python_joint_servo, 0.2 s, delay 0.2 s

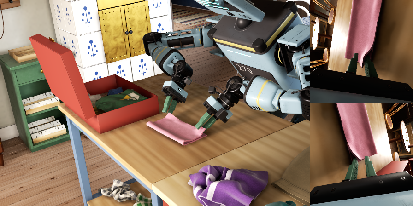R joints 123 41 -103 130 29 -62 8, 527 -71 33, 68 36 -63, 68 0 74, 20. L joints 106 55 -85 136 31 -69 -8, 514 154 33, 70 -26 -66, -69 0 -73, 20. Torso joints 284. Base. Camera 1375 1458 791, -43 -82 -38, -86 50 -11
right.servo_j([2.148, 0.714, -1.805, 2.262, 0.502, -1.077, 0.143])
right.gripper.move(0.020)
left.servo_j([1.855, 0.957, -1.476, 2.377, 0.550, -1.200, -0.134])
left.gripper.move(0.020)
torso.move(0.284)
base.move(0.000, 0.000, 0.000)

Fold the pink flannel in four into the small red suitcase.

right.servo_j([2.148, 0.722, -1.801, 2.295, 0.500, -1.100, 0.152])
left.servo_j([1.853, 0.973, -1.472, 2.411, 0.548, -1.216, -0.124])
